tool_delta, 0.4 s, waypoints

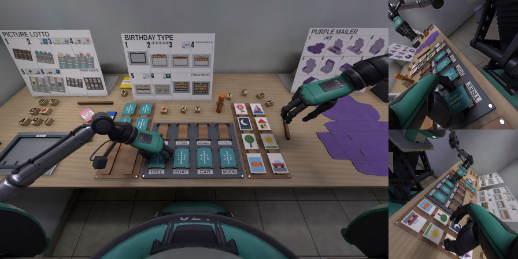R 334 324 270, 0 100 1, -100 0 0, 44, tips 15 17 124, 24 76 125, 6 77 125, -10 40 67, -21 39 59. L -139 468 197, 1 100 0, -100 1 1, 56, tips 16 -10 124, 24 -81 125, 7 -81 125, -10 -42 58, -22 -41 53. Base. Head 0 48. Camera 493, 0 82 57, 100 0 0

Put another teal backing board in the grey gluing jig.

Rt500501501i500500500m500500500r500501499l500500500 L471518470500500500509t499504500i500495500m500495500r500503504l501501502 B500500500 E500500
